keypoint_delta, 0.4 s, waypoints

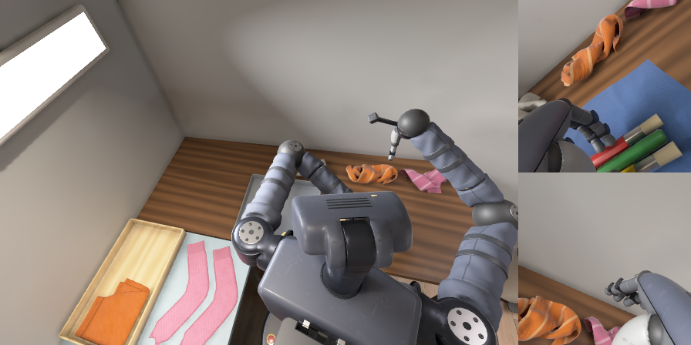R 379 698 617, 0 100 0, 47 0 88, 96, tips 15 -12 123, 21 106 124, 4 106 125, -13 107 122, -28 104 102. L 270 938 463, 0 100 1, -27 0 -96, 26, tips 15 -26 124, 23 -67 126, 6 -67 126, -10 -41 63, -22 -39 58. Base. Camera 972, -11 78 61, 99 14 0

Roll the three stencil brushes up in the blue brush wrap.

R500500500 L499493500499500496501500505t500500500i500500500m500500500r500500503l501499501 B500500500
